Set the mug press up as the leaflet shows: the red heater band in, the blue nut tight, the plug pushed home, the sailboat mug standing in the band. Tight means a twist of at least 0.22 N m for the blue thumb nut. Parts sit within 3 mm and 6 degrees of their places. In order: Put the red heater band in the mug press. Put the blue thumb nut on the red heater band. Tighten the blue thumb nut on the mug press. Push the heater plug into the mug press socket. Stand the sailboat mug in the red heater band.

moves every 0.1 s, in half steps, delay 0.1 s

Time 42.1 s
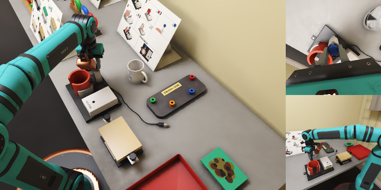C555 R443692428500600500600500502045

R498496496500378500500
R499496498500366500500
R499496497500362500500
R498498499500362500500
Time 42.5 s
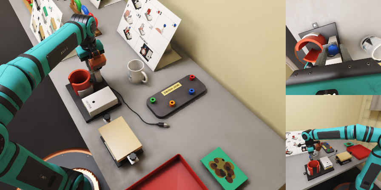C555 R443692427500600500573500568042

R499498498500362500500
R499498498500362500500
R499498498500362500500
R500498496502364500500
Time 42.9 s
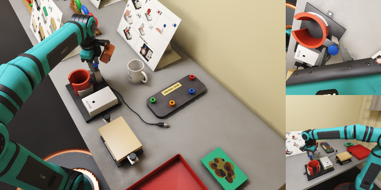C555 R443692428500600500500500600042

R498498498502364500500
R499498497502364501500
R499496497500362500500
R500498497500362500500
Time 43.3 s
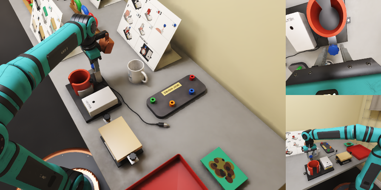C555 R443692428500600500427500569042

R499496498502362499500
R499498498502362499500
R498498499500362500500
R498498496500364500500
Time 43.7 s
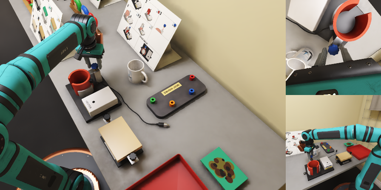C555 R443692428500600500400500493042

R498498498500364500500
R499496497500364500500
R499498497500362500500
R499498499500362500500
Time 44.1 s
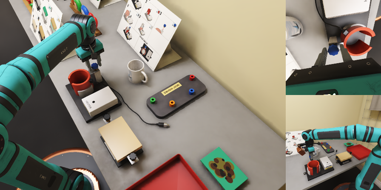C555 R443692427500600500437500423042

R499498498500362500500
R499496498500362500500
R500498498500364500500
R500498498500376500500
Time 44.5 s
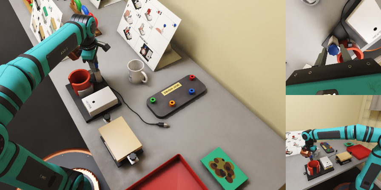C555 R443692428500600500514500401042

R499498498500400500460
R499498497498464499460
R498498496498532499466
R498498496500592500500
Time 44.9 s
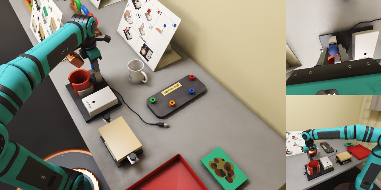C555 R443692428500600500558500419033

R498498496500620500500
R499498497500634500500
R499498498498638500500
R498498498500640500500
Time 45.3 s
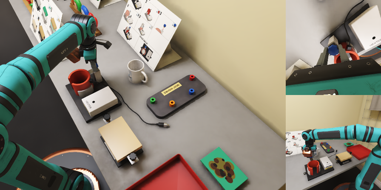C555 R443692428500600501494501400033

R498498498500638500500
R499498498500638500500
R499498498500638500500
R499498499500638500500
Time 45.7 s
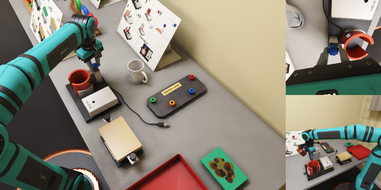C555 R443692427500600500422500437033

R498498499500638500500
R499498497500638500500
R500498498500638500500
R500498498502636500500
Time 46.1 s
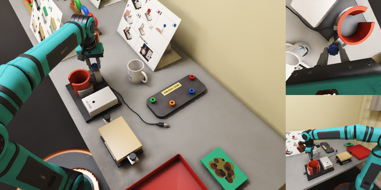C555 R443692427500600500401500514033

R500498498502636500500
R499498498500638500500
R499498498501638502500
R501498498502638501500
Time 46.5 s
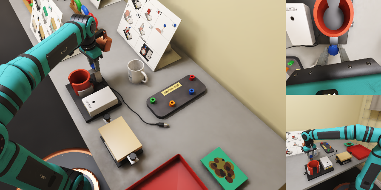C555 R443692427500600500443500582033

R501498498502638501500
R501498498502638501500
R500498498502638500500
R502498498502636500500
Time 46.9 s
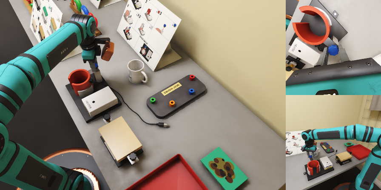C555 R443692428500600500521500598033

R501498497502638499500
R501498497502638499500
R500498497501636499500
R501498496501624498500
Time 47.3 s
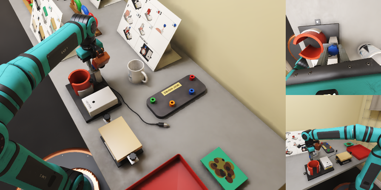C555 R443692428499600500586500551033

R500498496501604498500
R501498496500568498500
R500498496500534498500
hold
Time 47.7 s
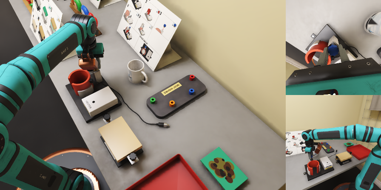C555 R443693428499600500600501497033

hold
hold
R498498498500500500500
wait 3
R500498496500466498514
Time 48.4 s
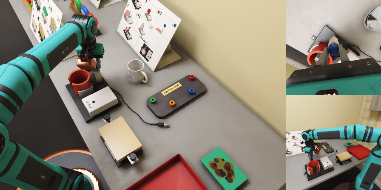C555 R443693428499600500600501494033

R500498496500432498509
R500496496500396498500
R498496498500378500500
R499496498500366500500
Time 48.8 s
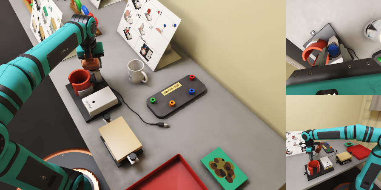C555 R443692428500600500594500534042

R499498497500362500500
R500498497500362500500
R500498497502364499500
R499498498502364499500
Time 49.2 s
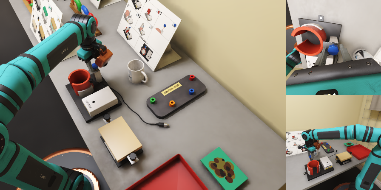C555 R443692428500600500540500592042

R499498496502362499500
R498498498500362500500
R498498498500362500500
R499498497500362500500
